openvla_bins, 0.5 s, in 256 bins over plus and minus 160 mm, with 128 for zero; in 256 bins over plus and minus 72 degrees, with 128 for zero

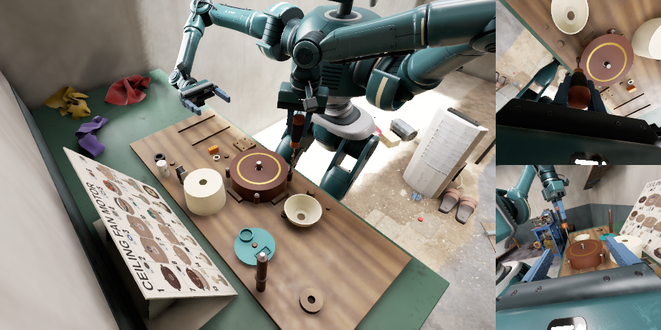R -110 -189 861, 63 54 -56, -77 46 -44, 100. L 128 -90 712, -1 70 71, -97 -17 16, 29. Base. Camera 1485, -1 -71 -71

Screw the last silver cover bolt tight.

128 128 128 128 128 128 231 128 130 129 128 190 190 0 128 128 128
